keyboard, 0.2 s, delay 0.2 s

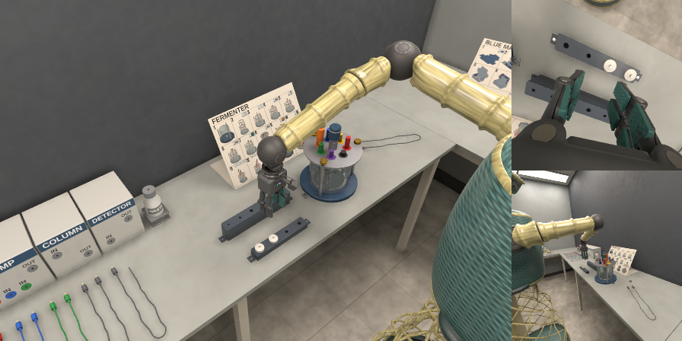R 26 950 856, 1 100 0, -71 1 -70, 48. Base. Camera 1112, -2 68 73, 100 3 0

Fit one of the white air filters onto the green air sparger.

> a21 f18 s24 q7
